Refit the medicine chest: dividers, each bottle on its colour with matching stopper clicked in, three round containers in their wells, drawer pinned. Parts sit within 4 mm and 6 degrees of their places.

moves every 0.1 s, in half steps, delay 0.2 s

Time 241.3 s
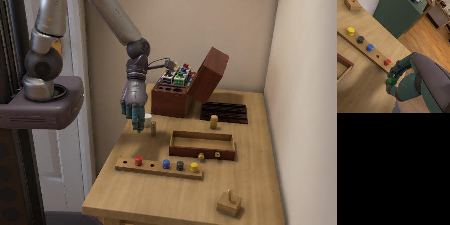C527 R484637510500600499497499400014t515531624i524560626m506561625r490543556l478542551e429516534

R546472618500490500500
R547470619500490500500
R546466618500490500500
R545464616500490500500
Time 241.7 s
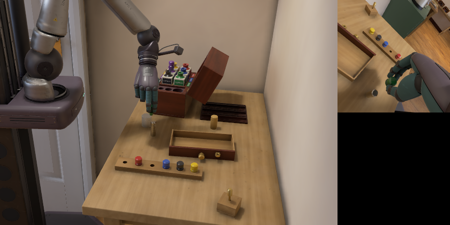C527 R493633531501600499503499400014t515531624i524560626m506561625r490543556l478542551e432517539

R545462616502490499500
R544460614502490499500e530516528
R544456614499490498500e531518530
R543454612499490498500
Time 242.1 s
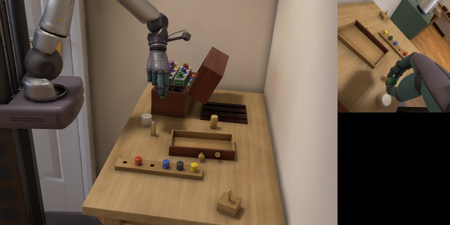C527 R502625554501600499510499400014t515531624i524560626m506561625r490543556l478542551e436520545

R541452614500490500500
R541454614502490499500
R541460614502490499500
R542470611500490500500
